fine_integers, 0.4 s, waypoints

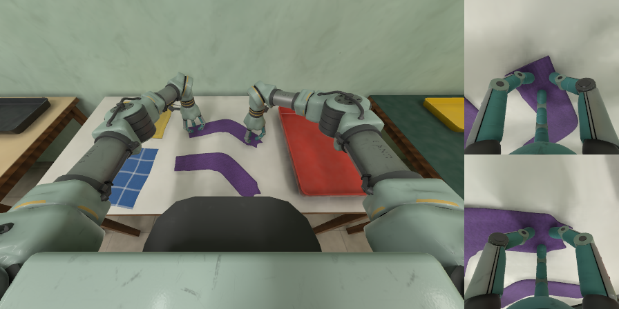R 606 -97 16, 0 1 -100, -93 -37 -1, 28, tips 0 -22 147, 19 11 146, -20 11 146. L 672 192 16, 3 0 -100, 93 38 3, 29, tips 0 23 147, 19 -11 146, -20 -11 146. Base. Head 0 54. Camera 99 0 587, 58 0 -82, 0 -100 0
60629,-9673,1590,-25980,17539,-19,2849,0,-2172,14661,1915,1135,14626,-1975,1130,14628,67213,19162,1611,17396,25864,239,2931,0,2303,14680,1933,-1149,14606,-1958,-1099,14635,0,0,0,9,9497

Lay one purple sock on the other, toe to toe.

60573,-9651,1329,-26258,17236,118,3280,0,-2483,14667,2155,1134,14714,-2107,1280,14695,66636,19274,1484,17299,26237,-46,3142,0,2318,14668,2147,-1364,14809,-1928,-1145,14618,-1,4,-1,15,9489
